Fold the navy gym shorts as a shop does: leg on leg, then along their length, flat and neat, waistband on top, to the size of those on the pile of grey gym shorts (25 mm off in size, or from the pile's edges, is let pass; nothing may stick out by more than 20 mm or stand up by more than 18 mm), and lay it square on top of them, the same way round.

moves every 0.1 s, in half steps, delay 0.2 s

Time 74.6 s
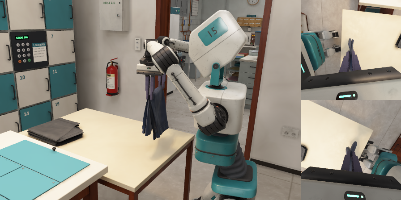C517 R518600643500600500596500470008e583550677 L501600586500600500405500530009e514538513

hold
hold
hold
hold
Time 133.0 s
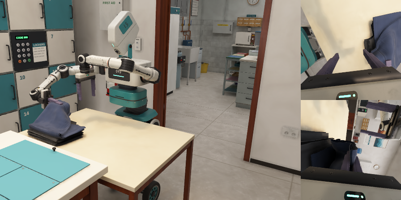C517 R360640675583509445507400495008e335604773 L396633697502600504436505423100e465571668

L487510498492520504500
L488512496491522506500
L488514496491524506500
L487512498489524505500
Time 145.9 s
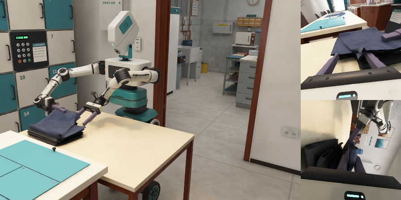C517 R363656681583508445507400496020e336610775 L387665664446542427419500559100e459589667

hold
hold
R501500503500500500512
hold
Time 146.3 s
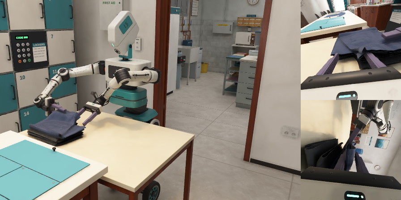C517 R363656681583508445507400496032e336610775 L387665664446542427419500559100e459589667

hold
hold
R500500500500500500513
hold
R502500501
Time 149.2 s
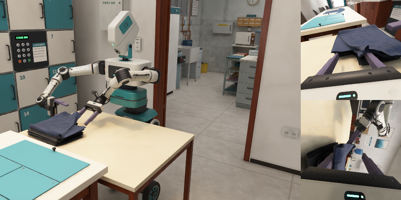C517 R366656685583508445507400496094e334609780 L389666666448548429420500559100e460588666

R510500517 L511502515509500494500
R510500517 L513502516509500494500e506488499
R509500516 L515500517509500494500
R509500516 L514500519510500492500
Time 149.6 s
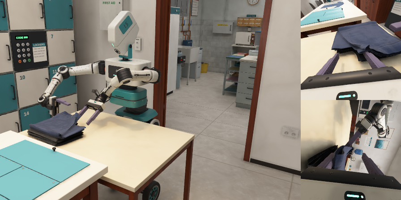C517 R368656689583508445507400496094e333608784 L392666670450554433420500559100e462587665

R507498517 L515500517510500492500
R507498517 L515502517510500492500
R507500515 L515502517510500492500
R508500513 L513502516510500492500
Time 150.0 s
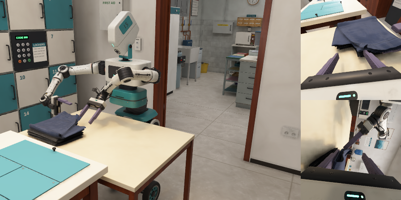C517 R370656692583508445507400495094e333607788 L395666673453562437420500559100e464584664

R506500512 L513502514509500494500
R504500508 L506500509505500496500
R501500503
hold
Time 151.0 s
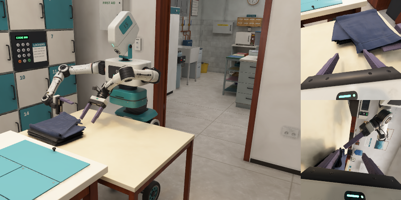C517 R372656696583508445507400495094e332607792 L398666677457569442420500559100e466583663

L494472505e497480508
L493470507e496478509
L489466509
L484462509
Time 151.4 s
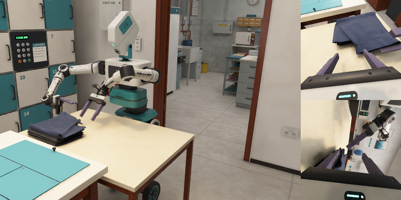C517 R372656696583508445507400495094e332606792 L398662678457569442419500559100e466580664

L481458506
L474456502
L466454496
L460452491
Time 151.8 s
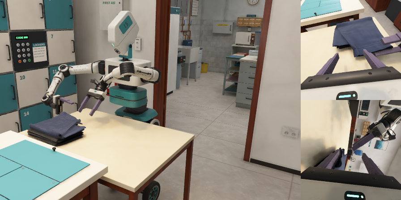C517 R372656696583508445507400495094e332606791 L395653680457569442420500559100e466576665

L456452489
L456456489500500500500
L461460490e493482514
L476476493
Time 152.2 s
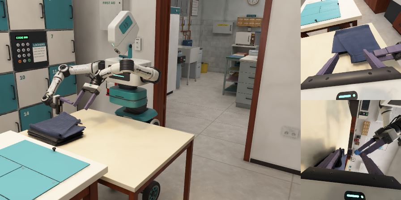C517 R372656696583508445507400495094e332606791 L386643679457570442419500559100e465572667

hold
hold
L500500500
hold
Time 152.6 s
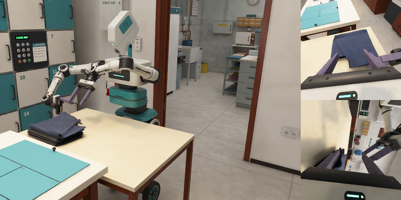C517 R372656696583508445507400495094e332606791 L381638677457570442419500559100e464570669

R503500507
R506502512
R506504512
R506504512
R505504513
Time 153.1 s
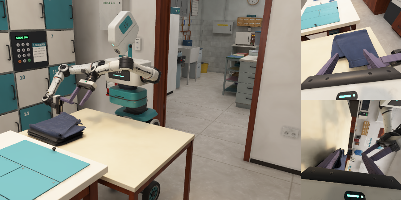C517 R372656697583508445507400495094e332606793 L381638677457569442419500559100e464570669

R505502513
R505502513498500503500
R504502512495500507500
R501502513492500509500
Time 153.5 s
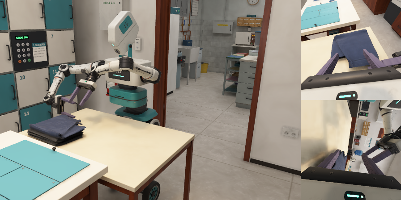C517 R373657700583508445507400495094e332606795 L381638677457569442419500559100e464570669

R501500513488502511500
R503500514484502516500
R501500513482502519497
R499500512478502521500
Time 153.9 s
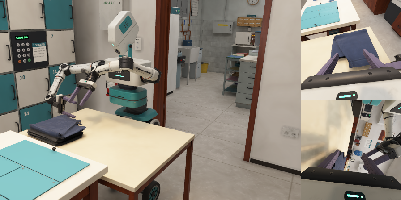C517 R374657702582510444513401502094e332605800 L381638677457569442419500559100e464570669

R501500513477502523500
R501500513478502524500
R498502513477502526497
R498500510476500527500
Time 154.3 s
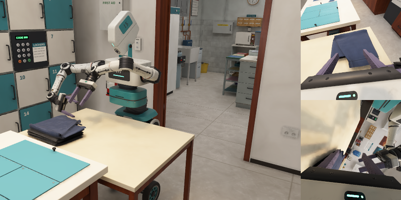C517 R374657705579514441529406517092e333605806 L381638677457569442419500559100e464570669

R498502510477500526500
R498502510478500524500
R498500510481500524500
R499502509484500523500
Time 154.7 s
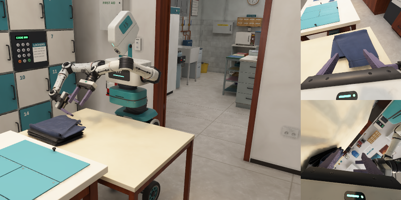C517 R374657708575519437547418532089e334604813 L381638677457569442419500559100e464570669

R500502507482500522497
R499502509482498522500
R497504508484498523500
R497504508484498523500
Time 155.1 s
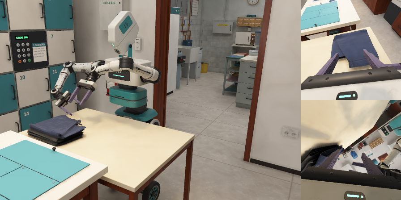C517 R374658710572523434560433543089e336604818 L381638677457569442419500559100e464570669

R495504507485498521500
R498504506485498521500
R497504505484498523497
R498504506484498523500
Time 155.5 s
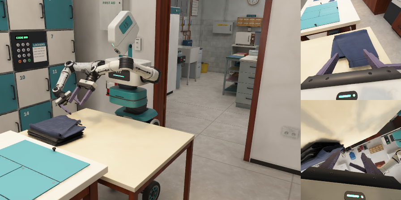C517 R373658712569527432570450551086e337603822 L381638677457569442419500559100e464570669

R498506506487498523500
R497506508487498523500
R497504505487496523500
R497506505487496523500
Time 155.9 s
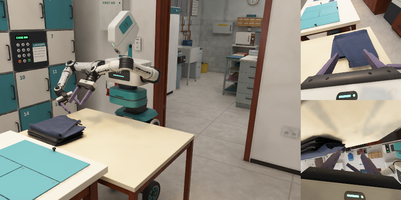C517 R372660713564530430576469557083e338603826 L381638677457569442419500559100e464570669

R495506504487496523497
R495506504487496523500
R496504502488496521500
R499502502494498513500
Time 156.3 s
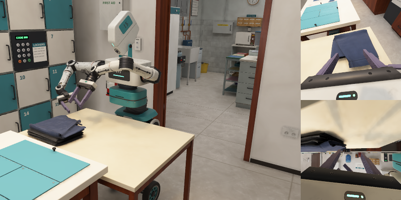C517 R372661714561534428578488561083e340602828 L381638677457569442419500559100e464570669

hold
hold
R500500500500500500500
hold
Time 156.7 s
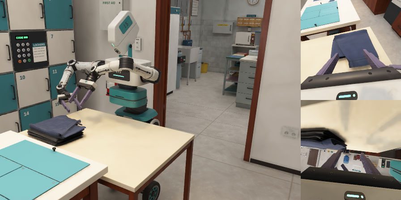C517 R371661714559536427578500563080e340602830 L381638677457569442419500559100e464570669

hold
L485506483500500500505
L468512466500502500511
L459516457501502498500
L458516456501504498517
L459516454
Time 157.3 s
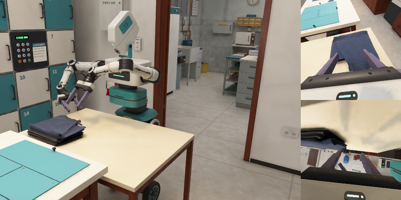C517 R371661714559536427578500563080e340602830 L376640672457570443420500560110e464571669

L459518454502504501505
L458520456502504501500
L459522454500504500506
L459524457
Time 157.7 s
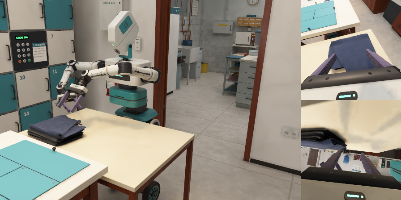C517 R371661714559536427578500563080e340602830 L368643663457571444421500561122e462576668

L459524457499502502500e482522509
L459526457499504502500
L461528458500504500500
L461530461502504501500
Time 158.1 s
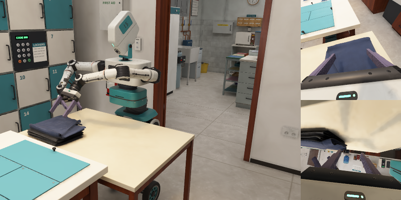C517 R371661714559536427578500563080e340602830 L358649652455571445423500563128e458582669

L465530463
L470528469499504502500
L475528476
L484526484
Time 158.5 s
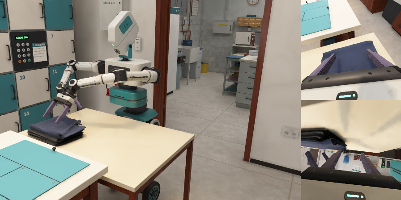C517 R371661714559536427578500563080e340602830 L350655644454571447424500565128e454590671

L492526490
L496524495
L498522496
L497520498
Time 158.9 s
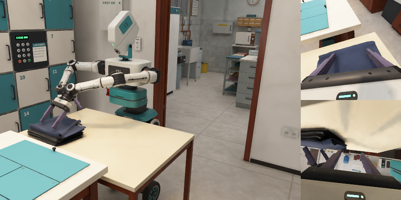C517 R371661714559536427578500563080e340602830 L347661640453571447425500566128e451595673

L498518499
hold
L500504500
hold
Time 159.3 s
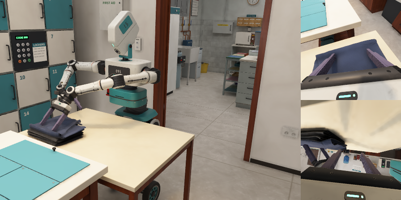C517 R371661714559536427578500563080e340602830 L346665640453571447425500566128e451598674

hold
L500504500
L501504498
L499504497
L499504497
L498504499
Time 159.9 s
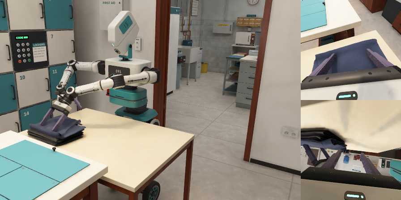C517 R371661714559536427578500563080e340602830 L346666640453570447425500566128e451598674

L498502496
L496502495
L496502495
L496502492
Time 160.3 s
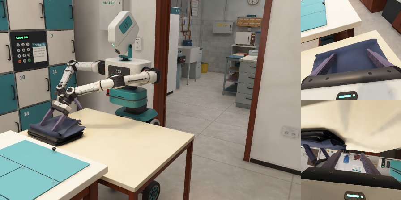C517 R371661714559536427578500563080e340602830 L346666640453570447425500566128e450599674

L496502492
L496502492
L494502491
hold
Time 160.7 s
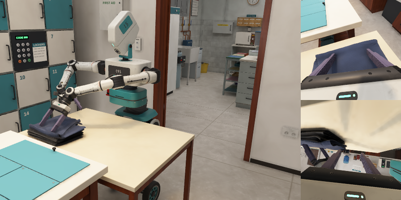C517 R371661714559536427578500563080e340602830 L345666638453571447425500566128e450600675

hold
hold
R500496500492494512497
R500492500486490524496
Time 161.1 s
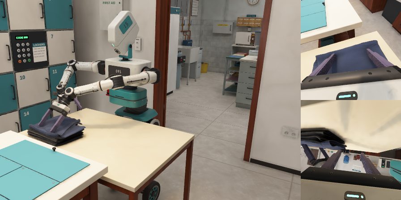C517 R371661714559536427578500563080e340602830 L345666638453571447425500566128e449600676

R501490498482488529500
R499490497481486528500
R498492499482486526495
R500492500483486527496
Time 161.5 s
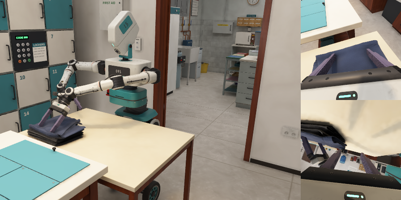C517 R371660714558538428573517567079e341602831 L345666638453571447425500566128e449600676

R501492498483488527500
R501492498483488527500
R501494498483486527500
R501494498483486527496
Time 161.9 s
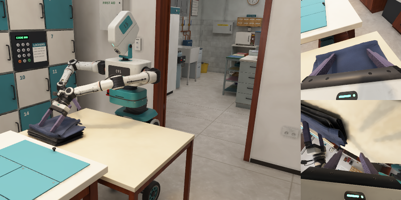C517 R371658714557540428559540570072e341602831 L345666637453571447425500566128e449600676

R503496499482486526500
R501496498482486526500
R501496498485486526500
R502496497485486526496
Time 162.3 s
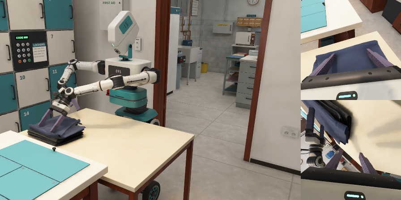C517 R372657714556542429542560568068e341601832 L345666637453571447425500566128e449600676

R501496498485486526500
R501498498485486526500
R499498497483486527500
R502498497485484526496
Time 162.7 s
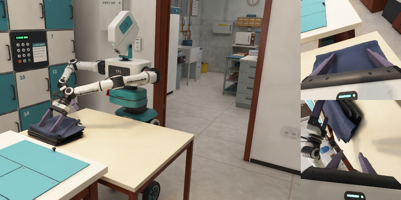C517 R372656713555545429521574563064e341601832 L345666637453571447425500566128e449600676

R502498497485484526500
R501500498485486526500
R501500498485486526500
R501500498485484526496
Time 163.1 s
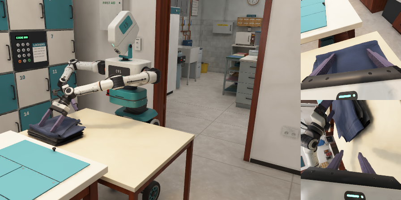C517 R372655713554547430497584555060e341601832 L345666637453571447425500566128e449600676

R502500497485484526500
R502500497486484524500
R502500497486484524500
R501502496485484526500
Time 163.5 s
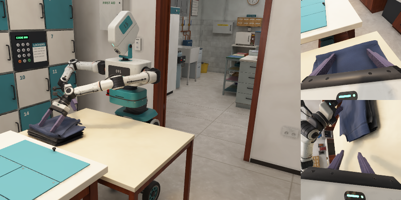C517 R373655713552549430475587543056e341601832 L345666637453571447425500566128e449600676

R502502497483484527500
R502504497484484530500
R501506496484484530500
R501506496483482527500
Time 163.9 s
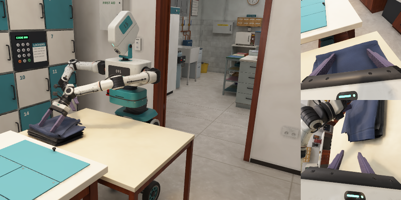C517 R373655712551551431453584528056e341601831 L345666637453571447425500566128e449600676

R501506496483482527500
R502508494485484529500e496494495
R503508495484484530500e496494495
R502510494485484529500
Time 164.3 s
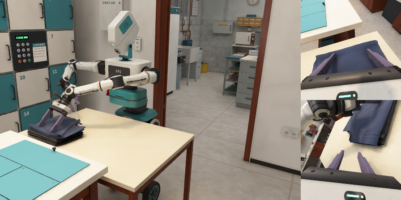C517 R374657711548554431433573510056e341601831 L345666637453571447425500566128e449600676

R502510494485484529500
R503510495486484527500
R502510494486486527500
R502510494488488524500
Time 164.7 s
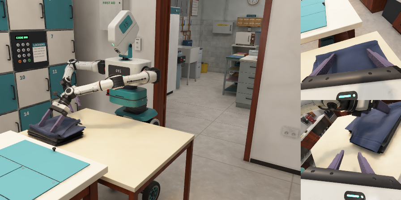C517 R374659710545556430418557493056e340601829 L345666637453571447425500566128e449600676

R501506496494492515500
hold
R500500500
hold
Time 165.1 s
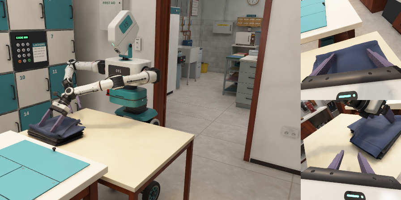C517 R375661709541557429411541481056e340601828 L345666637453571447425500566128e449600676

R500502500500500500500
R499506497496496509500
R502510494492492519500
R503512492492490521500
R502512494492492521500
